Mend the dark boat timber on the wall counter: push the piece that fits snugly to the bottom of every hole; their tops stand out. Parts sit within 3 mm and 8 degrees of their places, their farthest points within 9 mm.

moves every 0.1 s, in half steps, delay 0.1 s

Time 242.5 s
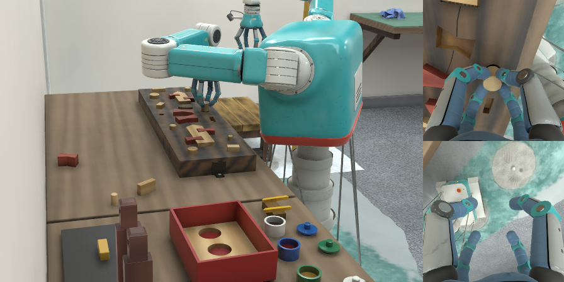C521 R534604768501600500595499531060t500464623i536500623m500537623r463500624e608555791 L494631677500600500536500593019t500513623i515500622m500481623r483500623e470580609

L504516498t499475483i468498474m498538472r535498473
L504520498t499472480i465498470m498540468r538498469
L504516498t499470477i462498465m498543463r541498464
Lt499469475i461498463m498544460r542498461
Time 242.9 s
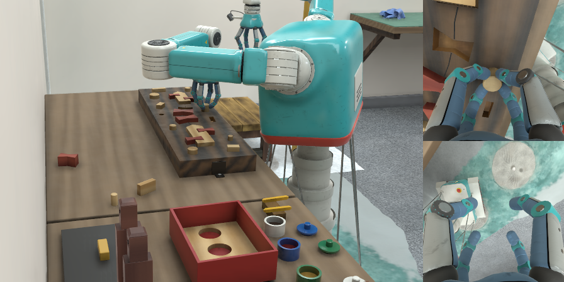C521 R534604768501600500595499531060t500464623i536500623m500537623r463500624e608555791 L494633677500600500536500593018t500513623i515500622m500481623r483500622e470581609

Lt499469476i461498463m498544460r542498462
Lt499469476i461498463m498544461r541498462
L504508496t499469476i461498463m498544461r541498462
L504494498t499469476i461498463m498544461r541498462
L504478498t499469476i461498463m498544461r541498462
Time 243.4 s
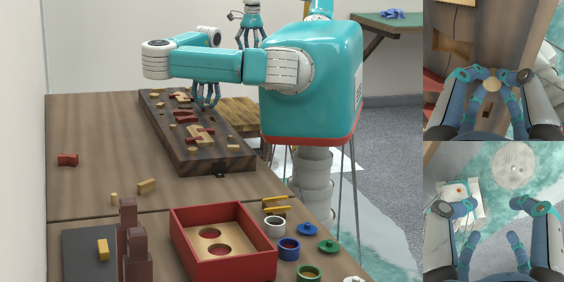C521 R534604768501600500595499531060t500464623i536500623m500537623r463500624e608555791 L494632677500600500536500593018t500513623i515500622m500481623r483500622e470580609

L504464498t499469476i461498463m498544460r542498461
L504460498t499469476i461498463m498544460r542498461
L504476500t499471479i463498467m498542465r540498465
Lt499476485i469498476m498537474r534498475
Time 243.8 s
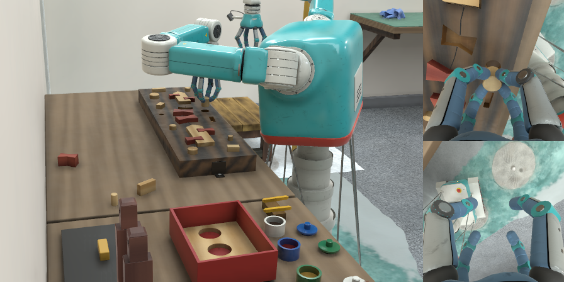C521 R534604768501600500595499531060t500464623i536500623m500537623r463500624e608555791 L493626677500600500536500593018t500513623i515500622m500481623r483500622e470576609

Lt499477486i470497478m498536475r533497476
Lt499477485i470497477m498536474r533497475
Lt499477485i470497477m498536474r534497475
Lt499477485i470497477m497536474r534497475
Lt499477485i470497477m497536474r534497475
L506500501t499477485i470497477m497536474r534497475
Lt499477485i470497477m497536474r534497475
Lt499477485i470497477m497536474r534497475
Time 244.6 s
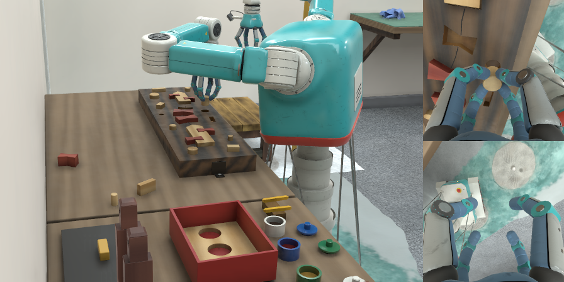C521 R534604768501600500595499531060t500464623i536500623m500537623r463500624e608555791 L494626677500600500536500593019t500513623i515500622m500481623r483500623e470576610

Lt499477485i470497477m497536474r534497475
Lt499477485i470497477m497537474r534497475
L506508499500500498500t499477485i470497477m497537473r534497475
L506522499t499477485i470497477m497537473r534497475
L504528498502500498500t499477485i470497477m497537473r534497475
L504524498t499477485i470497477m497537473r534497475
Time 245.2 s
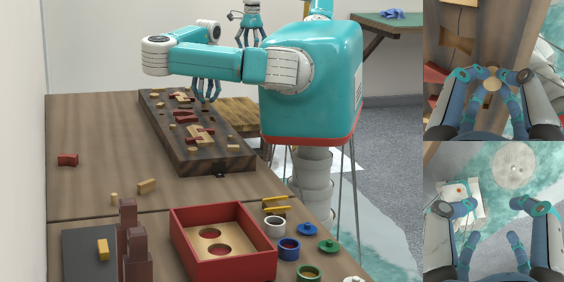C521 R534604768501600500595499531060t500464623i536500623m500537623r463500624e608555791 L494629677501600501536499593019t500513623i515500622m500481623r483500623e470579609

L504518498t499477485i470497477m497537473r534497475
L506514499t499477485i470497477m497537473r534497475
L506514501t499477485i470497477m497537473r534497475
L506520499t499474482i467497473m498540469r537497470
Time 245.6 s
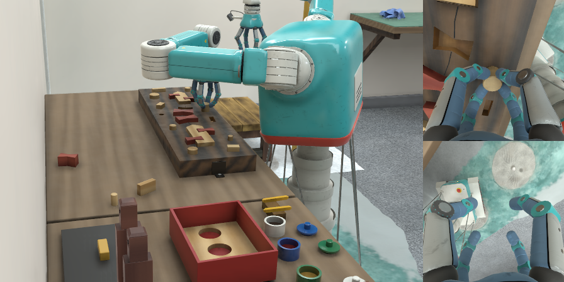C521 R534604768501600500595499531060t500464623i536500623m500537623r463500624e608555791 L494632677501600501536498593019t500513623i515500622m500481623r483500622e470581609

L506520499t499472479i464497468m498542464r540498465
Lt499469476i461498464m498545459r542498461
Lt499470477i461498464m498545459r542498461
Lt499470477i462498464m498544461r542498461
Lt499470477i462498464m498544461r542498461
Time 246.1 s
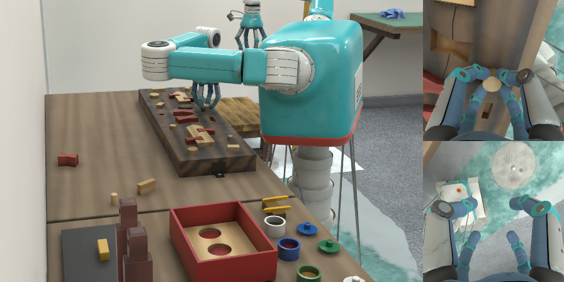C521 R534604768501600500595499531060t500464623i536500623m500537623r463500624e608555791 L494633677501600501536498593018t500513623i515500622m500481623r483500622e470581609

L506518499498500500500t499470477i462498464m498544461r542498461
L506528499t499470477i462498464m498544461r542498461
L506532499498500500500t499470477i462498465m498544461r542498461
L506528499t499470477i462497465m498544461r542498461
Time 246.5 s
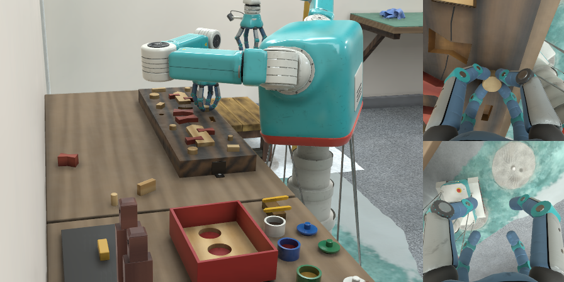C521 R534604768501600500595499531060t500464623i536500623m500537623r463500624e608555791 L494635677500600501536499593018t500513623i515500622m500481623r483500622e470582609

L506524499t500468474i461500464r541500463
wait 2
L506512499t500482489i476500485m500527485r525500485
L506502499t500501500i499500500m500501500r501500500
L506502499t500501500i501500500m500499500r499500500
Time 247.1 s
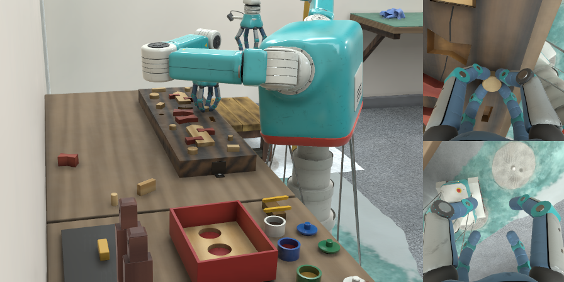C521 R534604768501600500595499531060t500464623i536500623m500537623r463500624e608555791 L494635677501600500536500593020t500514623i516500622m500480623r482500623e470582609

L506502499t500502500i502500500m500498500r498500500
Lt500503499i502500499m500498499r497500499
Lt500510500i507500500m500493500r493500500
Lt500510500i509500500m500491500r492500500
Li507500501m500491501r496500501
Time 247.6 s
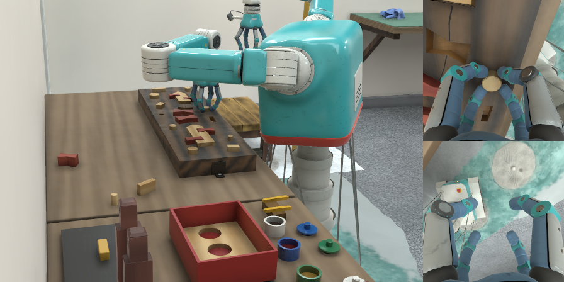C521 R534604768501600500595499531060t500464623i536500623m500537623r463500624e608555791 L494635677501600500536499593032t500521623i521500622m500476623r477500623e470582609

Lt500505500m500492500r497500500
L502502498t500507500i506500500m500488500r494500500
L500500496i507500500m500489500
L502484496i507500501m500491500
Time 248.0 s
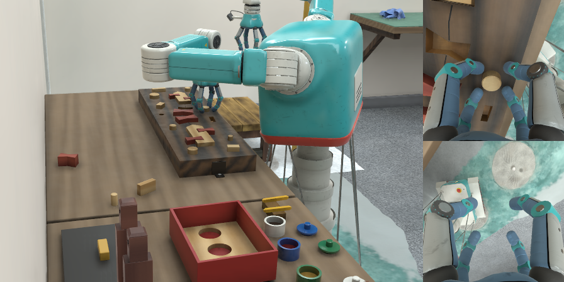C521 R534604768501600500595499531060t500464623i536500623m500537623r463500624e608555791 L494635677501600500536499593050t500529623i528500623m500465623r471500623e470582609

L503464494t500501500i503500500m500497500
L498458474500498500500m500506500
L491464445500494500500i499500500m500508500
L483478420500492500500m500507500
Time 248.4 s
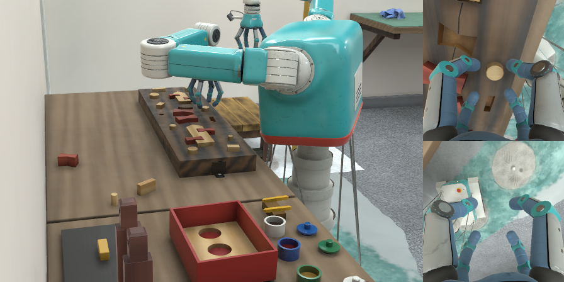C521 R534604768501600500595499531060t500464623i536500623m500537623r463500624e608555791 L493628673501600500535499594055t500532623i532500623m500463623r469500623e468577603

L481490406500492500500
L481498400498490500500
L479498398498490500500
L477500397500490500500
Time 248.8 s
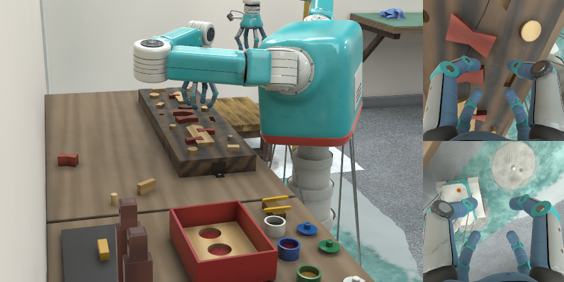C521 R534604768501600500595499531060t500464623i536500623m500537623r463500624e608555791 L488626653500600500529500596050t500532623i531500623m500468623r468500623e468577580

L477500397500490500500
L477500397500492500500
L475500397500492500500
L475500397500490500500
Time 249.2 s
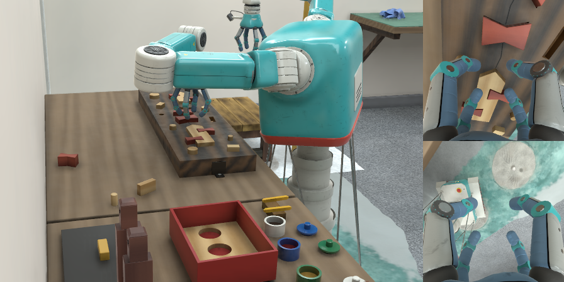C521 R534604768501600500595499531060t500464623i536500623m500537623r463500624e608555791 L482626630500600501522499597050t500532623i531500623m500468623r468500623e476575554

L476500395498490500500
L475498397498490500500
L476498395500490500500
L474500395502490500500
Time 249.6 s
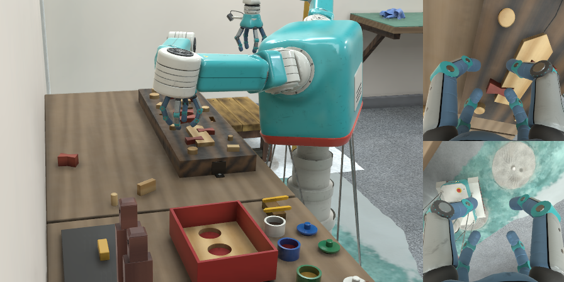C521 R534604768501600500595499531060t500464623i536500623m500537623r463500624e608555791 L476626608501600500515500599050t500532623i531500623m500468623r468500623e493569532

L474500395500490500500
L474500395500490500500
L474498393500490502500
L474498391500490502500
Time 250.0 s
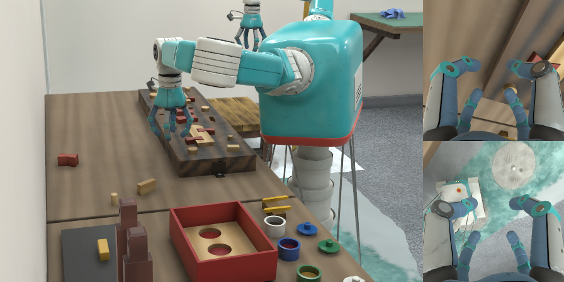C521 R534604768501600500595499531060t500464623i536500623m500537623r463500624e608555791 L470626586501600500508500600050t500532623i531500623m500468623r468500623e514559521

L476500391500490500500
L476502393500490500500
L476504395500492502500
L480510410500494502500
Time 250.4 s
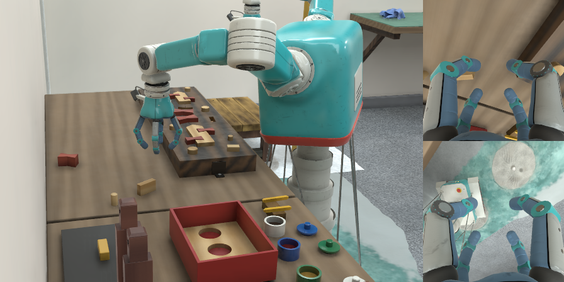C521 R534604768501600500595499531060t500464623i536500623m500537623r463500624e608555791 L464626564501600500500500600050t500532623i531500623m500468623r468500623e528551519

L487516428500494500500e464534497
L492518455
L498516478
L503512490
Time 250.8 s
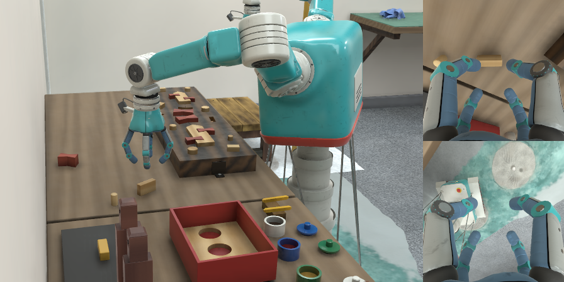C521 R534604768501600500595499531060t500464623i536500623m500537623r463500624e608555791 L461629551501600501497499600050t500532623i531500623m500468623r468500623e530552519

hold
hold
hold
L502522498498498502500t500495500i495500500m500504500r504500500
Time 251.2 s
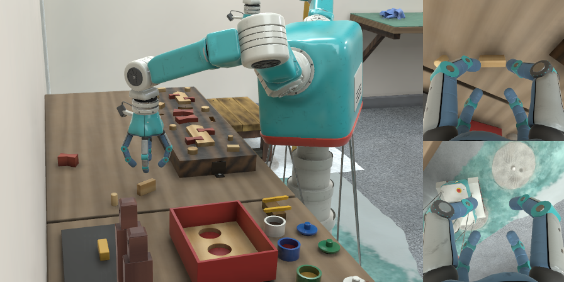C521 R534604768501600500595499531060t500464623i536500623m500537623r463500624e608555791 L461630551501600500497500600050t500532623i531500623m500468623r468500623e529552519

L500546496
L500554496t500495500i495500500m500504500r504500500
L500548496500498500500t500495500i495500500m500504500r504500500
L502536496t500496500i495500500m500504500r504500500
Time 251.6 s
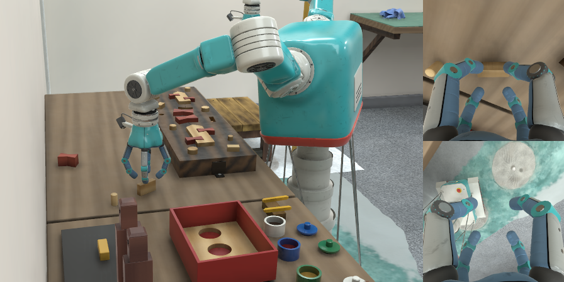C521 R534604768501600500595499531060t500464623i536500623m500537624r463500624e608555791 L461640550500600499495501600039t500525623i526500623m500472623r473500623e525554519

L502524498t500496500i495500500m500504500r504500500
L504512496500500502500t500496500i495500500m500504500r504500500
L504504496t500496500i495500500m500504500r504500500
Lt500496500i495500500m500504500r504500500
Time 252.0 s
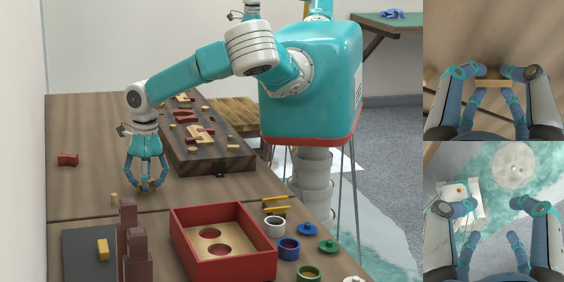C521 R534604768501600500595499531060t500464623i536500623m500537623r463500624e608555791 L461643550500600499495501600030t500520623i520500623m500477623r477500623e524555519

Lt500495500i495500500m500504500r504500500
Lt500496500i495500500m500504500r504500500
Lt500495500i495500500m500504500r504500500
Lt500495500i494500500m500505500r505500500
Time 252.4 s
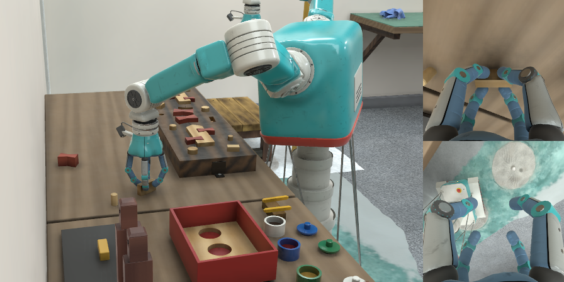C521 R534604768501600500595499531060t500464623i536500623m500537623r463500624e608555791 L460643551500600499495501600022t500516623i515500624m500481623r481500623e524555519

Lt500494497i490500495m500510496r510500496
Lt500482488i473500480m500527482r527500482
Lt500472477i462500463m500539466r539500465
Lt500471476i461500461m500540463r540500463
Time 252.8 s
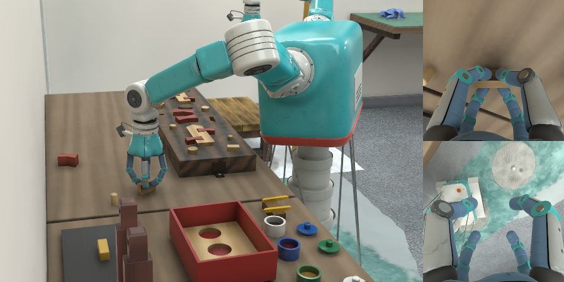C521 R534604768501600500595499531060t500464623i536500623m500537623r463500624e608555791 L460643551500600499495501600015t500512622i512500622m500483622r484500622e524555519

Lt500473478
hold
L503502494m500539464r539500464
hold
hold
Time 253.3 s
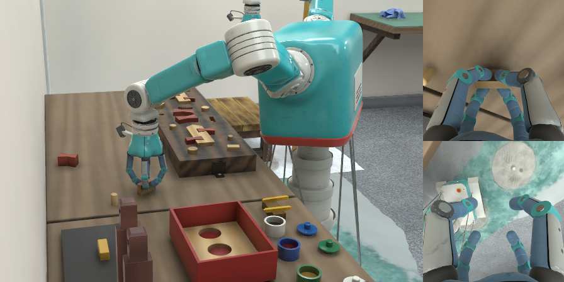C521 R534604768501600500595499531060t500464623i536500623m500537623r463500624e608555791 L460643550500600499495501600015t500512621i512500622m500483622r484500622e524555519

hold
L502480496
L504458498
L507436507500498500500
L512426519500494500500
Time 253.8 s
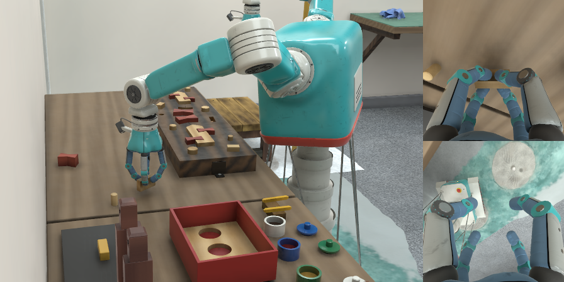C521 R534604768501600500595499531060t500464623i536500623m500537623r463500624e608555791 L461637551500600499495501600015t500512621i512500622m500483622r484500622e527553519

L520434544500488500500
L532452571500482500500
L538472588500478500500
L540486592500476500500
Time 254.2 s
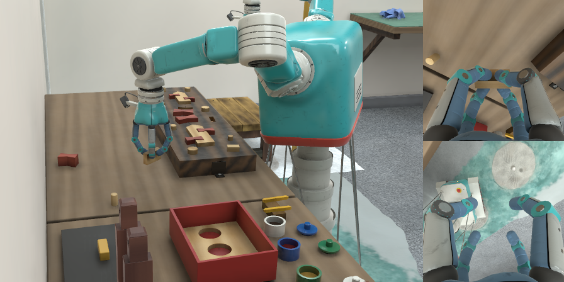C521 R534604768501600500595499531060t500464623i536500623m500537623r463500624e608555791 L465624563500600499484501599015t500512621i512500622m500483622r484500622e527552519

L539496594500476500500
L539500596500474500500
L539500596500474500500
L539500596502474500500e371566548
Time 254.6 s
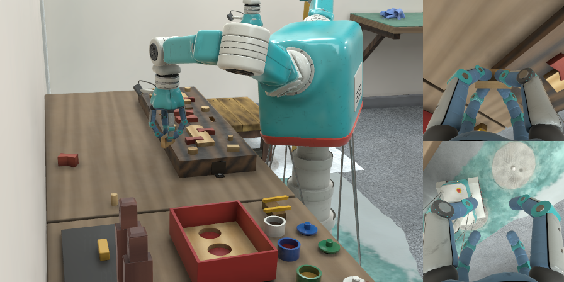C521 R534604768501600500595499531060t500464623i536500623m500537623r463500624e608555791 L473623584500600499467501594015t500512621i512500622m500483622r484500622e513559521

L539500596502474500500
L539498598500474502500
L539500598500474500500
L541500600502474500500t500474479i461499461m500540463r539499464
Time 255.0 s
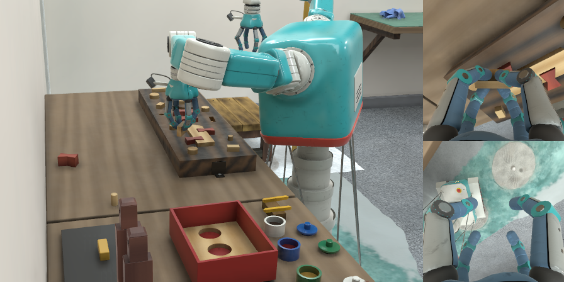C521 R534604768501600500595499531060t500464623i536500623m500537623r463500624e608555791 L481623605500600499450501587015t500512621i512500622m500483622r484500622e491568534

L541500600502474500500
L543500600500474498500e412534628
L543500602500474498500t500474480i461499461r539499464e427524632
L543500602502474500500i461499461r539499464
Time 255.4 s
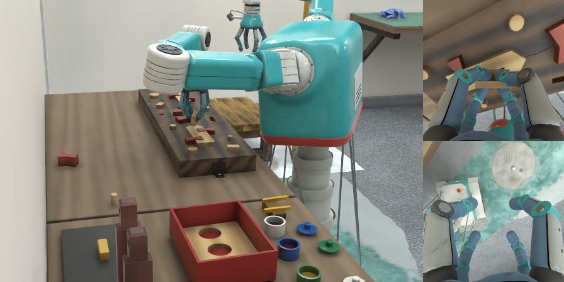C521 R534604768501600500595499531060t500464623i536500623m500537623r463500624e608556791 L488623626500600499434501576015t500512621i512500622m500483622r484500622e474573559

L543500602502474500500i461499461r539499464
L541500598502476500500i461499461r539499464
L536504584500480500500i461499461r539499464
L530506565500484500500i461499461r539498464
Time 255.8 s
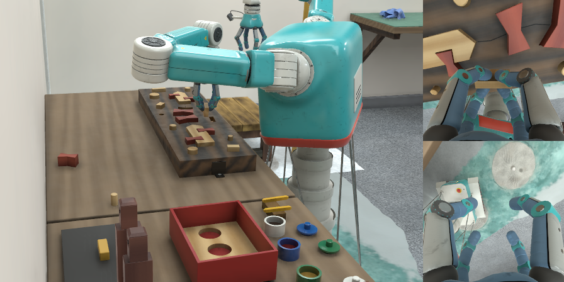C521 R534604768501600500595499531060t500464623i536500623m500537623r463500624e608556791 L496623648500600500422500563015t500512621i512500622m500483622r484500622e468573585

L522508542500488500500i461499461r539498464
L514510523i461498461r539498464
Li461498461r539498463
L506502503i461498461r539498463
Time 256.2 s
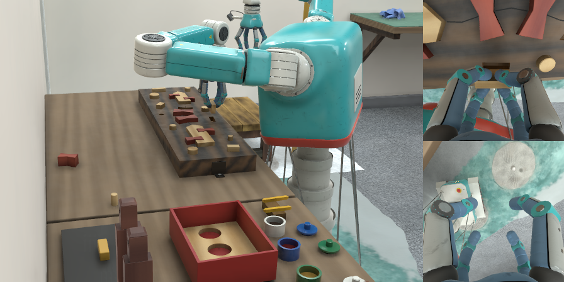C521 R534604768501600500595499531060t500464623i536500623m500537623r463500624e608556791 L499625656500600499418501557015t500512621i512500622m500483622r484500622e467574593

Li461498461r539498463
Lt500475480i461498461r539498463
Li461498461r539498463
Li461498461m499540462r539498463
L506498501i461498461r539498463
L506498503i461498461r539498463
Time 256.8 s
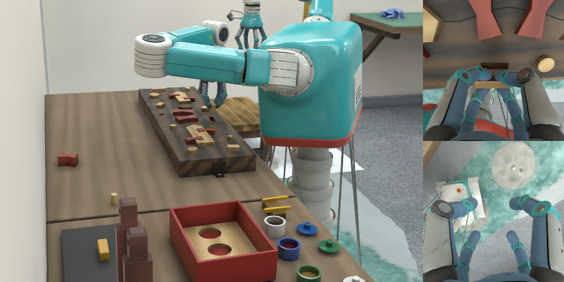C521 R534604768501600500595499531060t500464623i536500623m500537623r463500624e608556791 L499625656500600499418501557015t500512621i512500622m500483622r484500622e467574593

Li461498461r539498463
Li461498461r539498463
L506500501i461498461r539498463
Lt500475481i461498461r539498464
L506506501500498496500i461498461r539498464
L506516501499498488500i461498461r539498463
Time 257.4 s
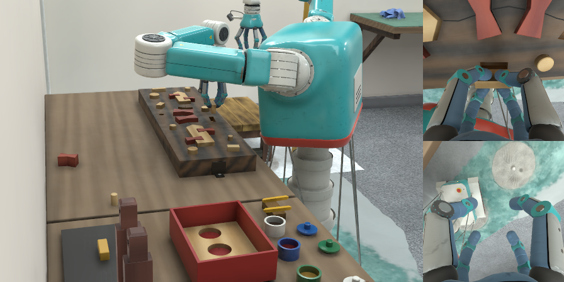C521 R534604768501600500595499531060t500464623i536500623m500537623r463500624e608556791 L499625656501600499418501557015t500512621i512500622m500483622r484500622e467575593

L504522500496500482500i461498461r539498463
L504524500496500480500i461498461r539498463
L504524500498500484500i461498461r539498463
L504520500i461498461r539498463
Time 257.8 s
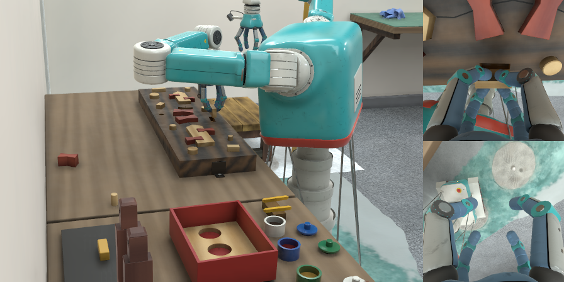C521 R534604768501600500595499531060t500464623i536500623m500537623r463500624e608556791 L499630656513599497418513556015t500512621i512500622m500483622r484500622e467581591

L504514500i461498461r539498463
L502506504i461498461m499540462r539498463
L500506504500500502500i461498461r539498464
L497506506501500506500i461498461r539498464
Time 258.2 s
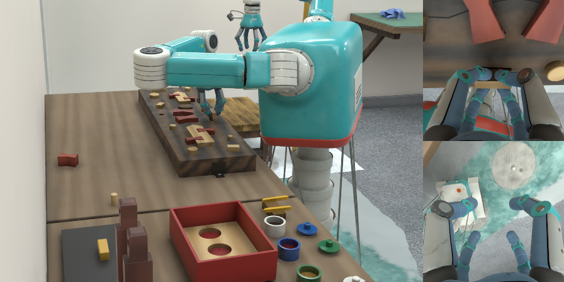C521 R534604768501600500595499531060t500464623i536500623m500537624r463500624e608556791 L499632656515599497419514557015t500512621i512500622m500483622r484500622e467582590

L500508504503500510500i461498461m499540461r539498464
L506506503505500514500i461498461r539498464
L508508503504500516500i461498461r539498464
L508510501503500514500t500476482i461498461r539497464
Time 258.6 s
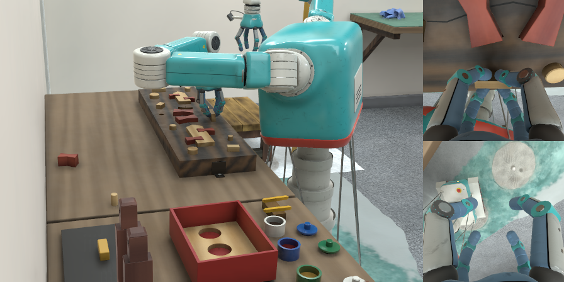C521 R534604768501600500595499531060t500464623i536500623m500537623r463500624e608556791 L499633656507600499418507557015t500512621i512500622m500483622r484500622e467581591

L508510501503498508500i461498461r539497464
L508512501502498504500i461498461r539497464
L508510501500500502500i461498461m499540461r539497463
Li461498461m499540461r539497463
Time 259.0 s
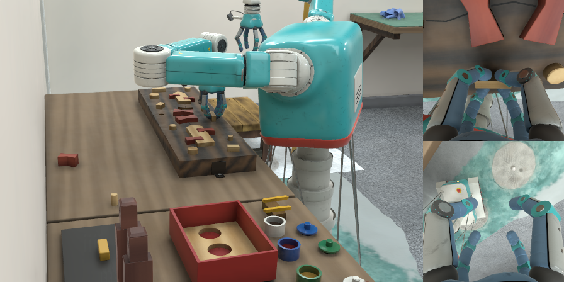C521 R534604768501600500595499531060t500464623i536500623m500537623r463500624e608556791 L499634656502600501418501557015t500512621i512500622m500483622r484500622e467581592

L508504501i461498461m499540461r539497463
Li461497461m499540461r539497463
Li461497461m499540461r539497463
L508508501i461497461m499540461r539497463
L506518501i461497461m499540461r539497463
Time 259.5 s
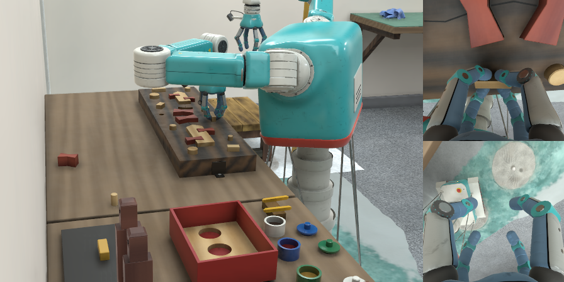C521 R534604768501600500595499531060t500464623i536500623m500537623r463500624e608556791 L499635656501600500418501557015t500512621i512500622m500483622r484500622e467581592

L506522501i461497461m499540461r539497464
L506522501t500473478m500539464
L506524501
hold
hold
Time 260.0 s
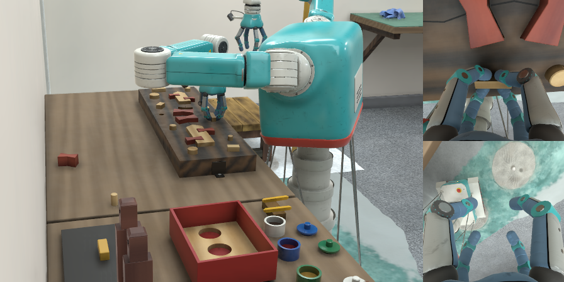C521 R534604768501600500595499531060t500464623i536500623m500537623r463500624e608556791 L499635656501600500418501557015t500511621i513500622m500483622r484500622e467582592

L506512501t500485490i476500484m500524485r524500485
L506502501t500500501i499500500m500501500r501500500
Lt500501500i501500500m500499500r499500500
L506502501t500502500i503500500m500497500r498500500
Lt500503500i504500500m500497500r497500500
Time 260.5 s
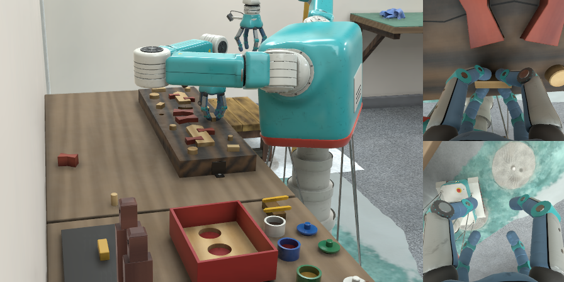C521 R534604768501600500595499531060t500464623i536500623m500537623r463500624e608556791 L499635656502600500418501557020t500514622i514500622m500481622r482500622e467582592

L506502501t500508500i510500500m500493500r493500500
Lt500511501i511500501m500492501r491500501
Lt500511501i511500501m500492501r491500501
Lt500510501i510500501m500494501r492500501
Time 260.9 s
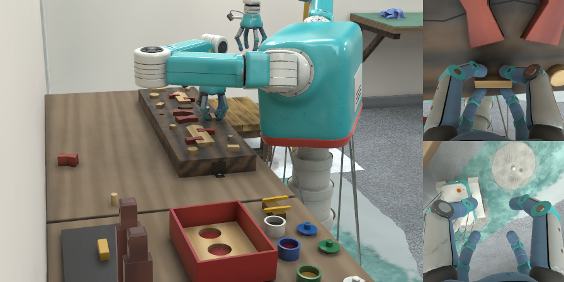C521 R534604768501600500595499531060t500464623i536500623m500537623r463500624e608556791 L499635656502600500418501557035t500523622i523500622m500474623r475500623e467582592

L506488501t500508501i508500501m500495500
L504468498500500502500t500503501i502500501m500500499r499500500
L496456480t500488496i483500494m500517494r517500494
L484458454500500502500t500500501i499500500m500500501r501500500
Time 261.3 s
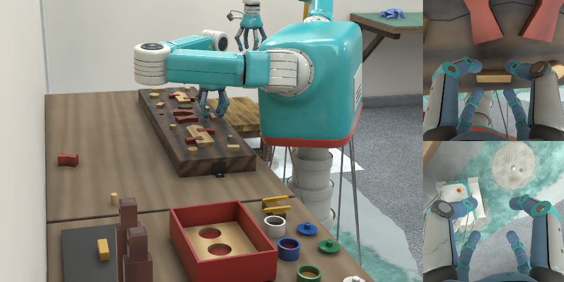C521 R534604768501600500595499531060t500464623i536500623m500537623r463500624e608556791 L499629655501600500418501557038t500526622i525500622m500475622r474500622e467578591

L473472427t500497499i494500498m500504499r505500498
L464486410t500486494i481500491m500518491r519500491
L461496402t500499500i499500501m500502500r501500501
L459500400t500505503i508500504m500493504r493500504e538500373
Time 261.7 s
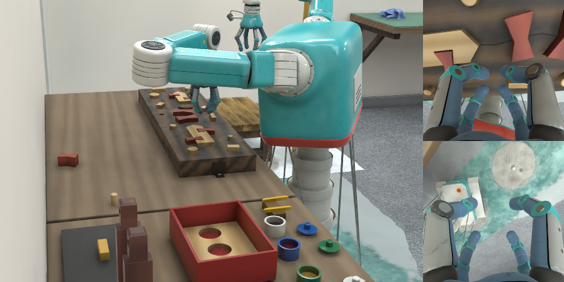C521 R534604768501600500595499531060t500464623i536500623m500537623r463500624e608556791 L490626637500600500418500557016t500516619i512500618m500487618r487500618e470575567

L459500400t500509504
L459500400
L459500400m500497500
L457498398
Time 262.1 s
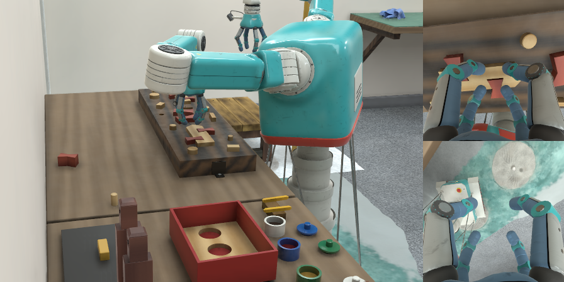C521 R534604768501600500595499531060t500464623i536500623m500537623r463500624e608555791 L481626615501600500418501557036t500525623i524500623m500475623r475500623e485571541

L457498398502498500500
L455500397
L455500397
L457498398
